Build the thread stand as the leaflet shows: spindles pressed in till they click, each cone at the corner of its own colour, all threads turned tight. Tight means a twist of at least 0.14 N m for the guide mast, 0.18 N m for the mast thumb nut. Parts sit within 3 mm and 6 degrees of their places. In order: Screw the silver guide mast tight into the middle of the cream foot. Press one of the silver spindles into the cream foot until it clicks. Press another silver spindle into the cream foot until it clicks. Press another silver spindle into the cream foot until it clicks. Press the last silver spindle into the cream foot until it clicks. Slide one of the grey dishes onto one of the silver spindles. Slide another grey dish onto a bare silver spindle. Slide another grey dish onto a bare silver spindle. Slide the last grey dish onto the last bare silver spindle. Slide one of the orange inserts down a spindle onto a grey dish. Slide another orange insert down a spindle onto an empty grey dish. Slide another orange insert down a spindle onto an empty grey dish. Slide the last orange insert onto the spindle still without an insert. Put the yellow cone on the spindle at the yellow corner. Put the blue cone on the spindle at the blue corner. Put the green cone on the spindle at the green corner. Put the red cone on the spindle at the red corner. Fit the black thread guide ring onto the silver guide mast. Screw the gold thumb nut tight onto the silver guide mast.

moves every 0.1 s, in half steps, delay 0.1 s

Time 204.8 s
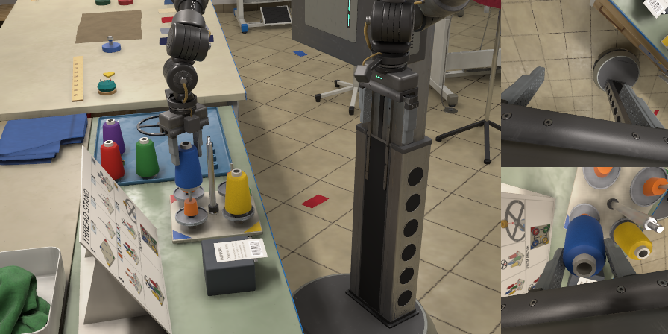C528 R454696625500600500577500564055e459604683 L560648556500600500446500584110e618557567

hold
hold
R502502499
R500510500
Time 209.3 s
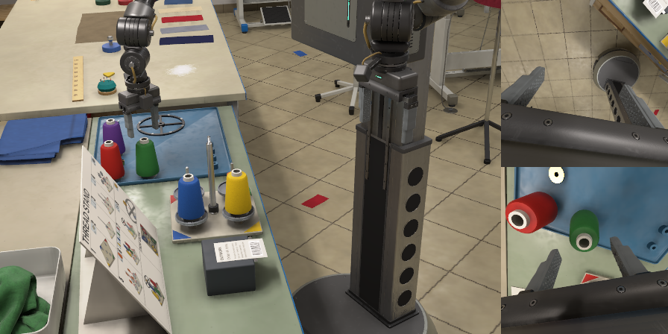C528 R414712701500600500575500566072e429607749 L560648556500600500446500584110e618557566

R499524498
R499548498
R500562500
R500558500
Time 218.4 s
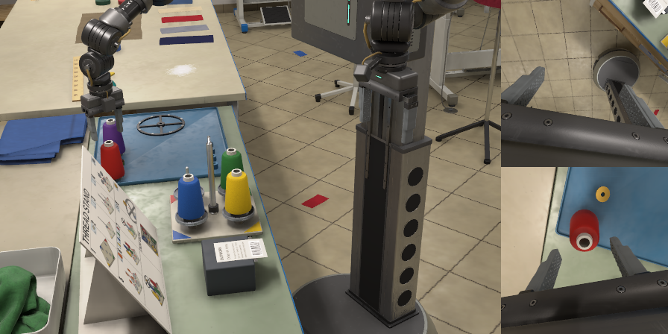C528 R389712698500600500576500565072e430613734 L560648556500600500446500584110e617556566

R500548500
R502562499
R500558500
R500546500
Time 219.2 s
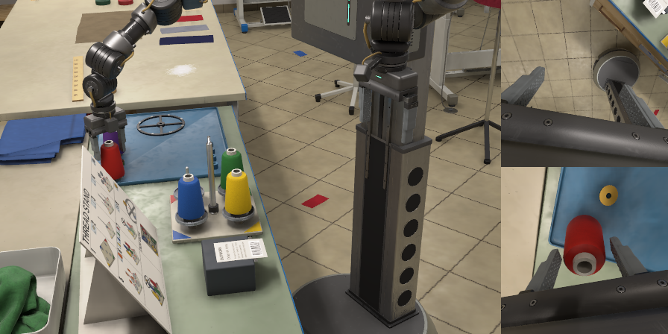C528 R389728698500600500576500565072e433625728 L560648556500600500446500584110e617556566

hold
R500500500500500500460
R500500500500500500460
R501500502500500500460
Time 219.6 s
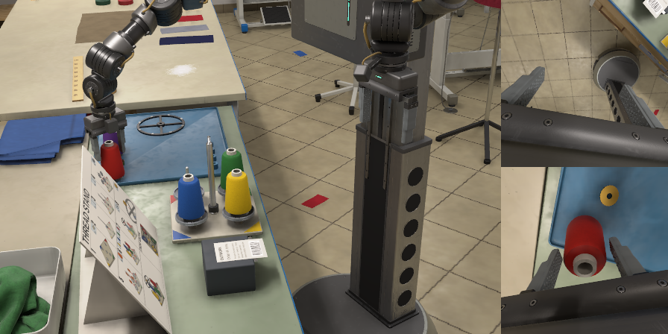C528 R389728698500600500576500565062e433626728 L560648556500600500446500584110e617556566

R500500500501500502460
R500496500500500500490
R504482498500500500490
R508466494500500500490
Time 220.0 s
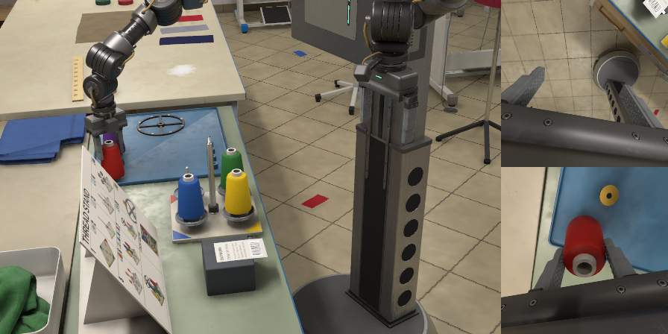C528 R389728698500600500576500565055e433626728 L560648556500600500446500584110e617556566

R522450481
R540440467
R561436454
R573438446
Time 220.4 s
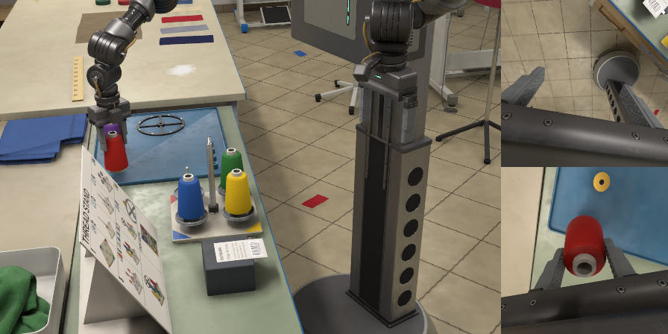C528 R395718693500600500576500565055e431618732 L560648557500600500446500584110e617556566

R579440441
R581444440
R583446440
R584448441
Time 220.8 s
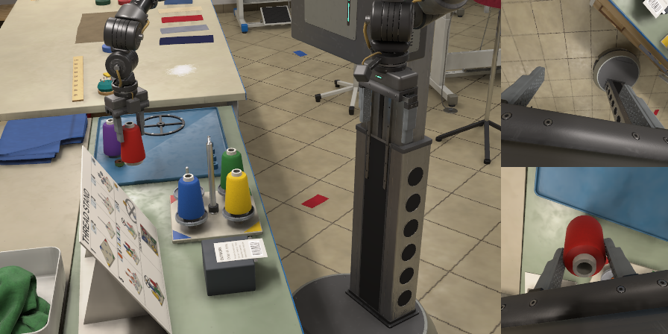C528 R411706681500600500576500565055e431609732 L560648556500600500446500584110e617556566

R584452443
R587456440e512472458
R589464439e518476446
R589474439500500500500e522474440
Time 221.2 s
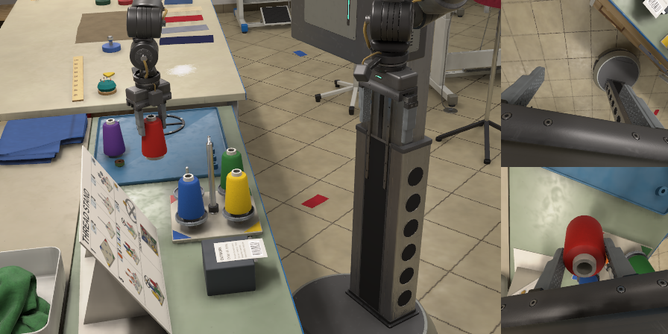C528 R429696669500600500576500565055e432603726 L560648556500600500446500584110e617556566

R587486440e524480439
R580496448e526486440
R559506461
R539510474
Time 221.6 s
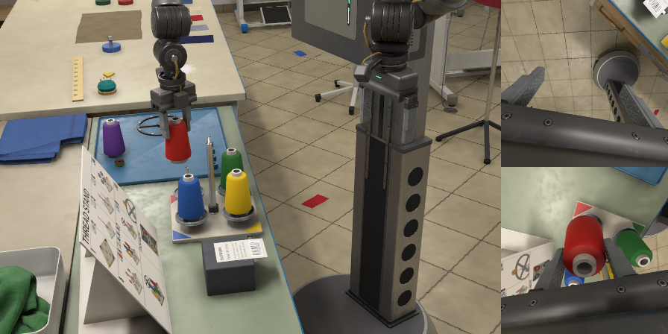C528 R446694657499600500576500565055e437599713 L560648556500600500446500584110e617556566

R519508487
hold
hold
hold
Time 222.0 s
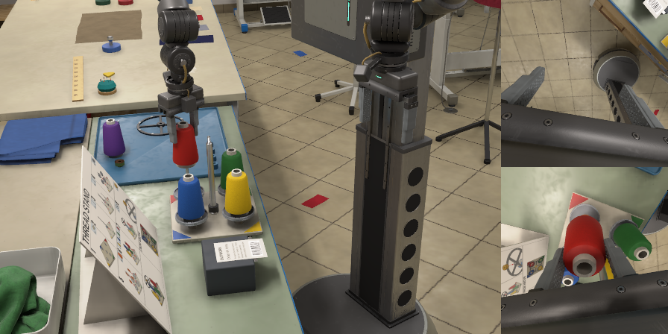C528 R449696655500600500576500565055e439601709 L560648556500600500446500584110e617556566

R500504500
R500510500
R500526500
R500542500
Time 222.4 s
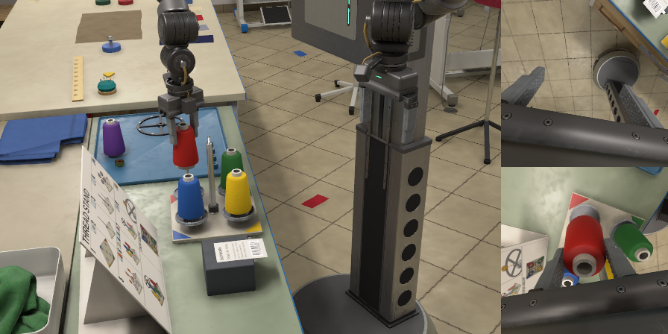C528 R449697655500600500576500565055e439602709 L560648556500600500446500584110e617556566

R501554502
R501556502
R500554500
R500554500
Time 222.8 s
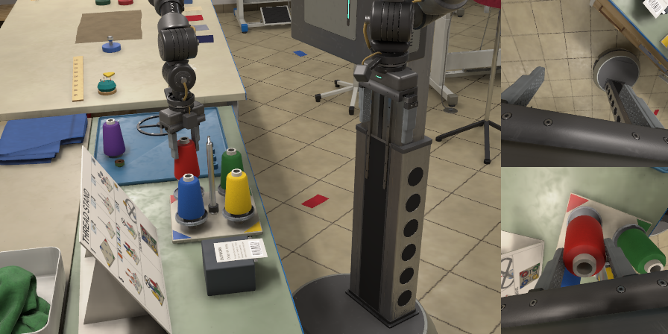C528 R449708655500600500576500565055e440609708 L560648556500600500446500584110e617556566

R500544500
R500534500
R498520501
R501512502500500500517
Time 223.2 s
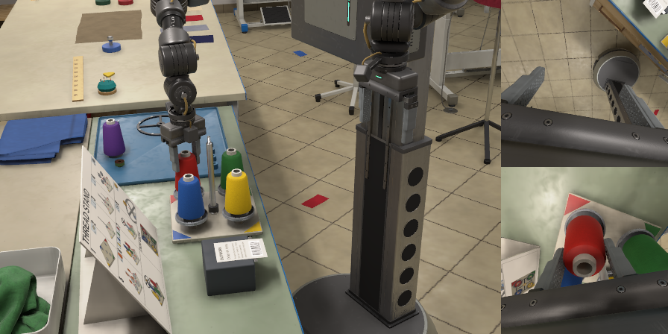C528 R449716655500600500576500565055e441616706 L560648556500600500446500584110e617556566

hold
hold
R500500500
hold
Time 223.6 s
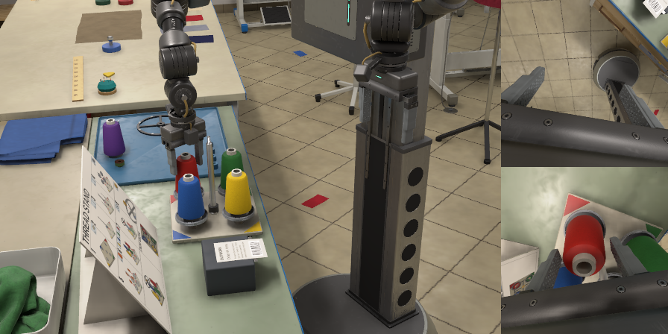C528 R449718655500600500576500565072e441617706 L560648556500600500446500584110e617556566

hold
hold
hold
R500472500
R501444502e493456503
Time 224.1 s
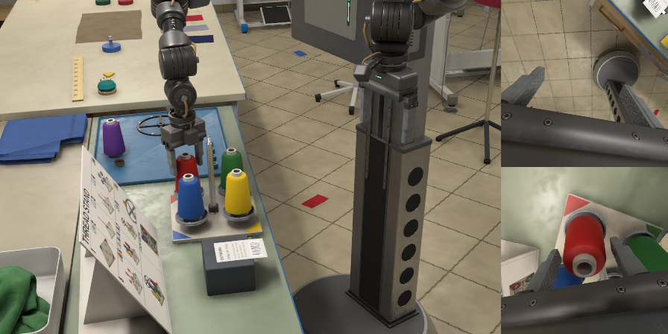C528 R449718655500600500576500565072e441617706 L560648556500600500446500584110e617556566

R499432503e491448510
R498438510e489456514
R490456533e482466534
R479474557500498500476
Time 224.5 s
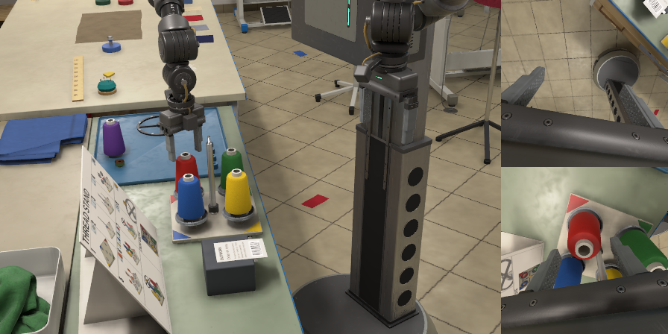C528 R449707655500600500576500565072e439609708 L560648556500600500446500584110e618557566

R471498587500496500500
R464508603499496498500
R464516612499496498500
R464520612502494499500e474504601
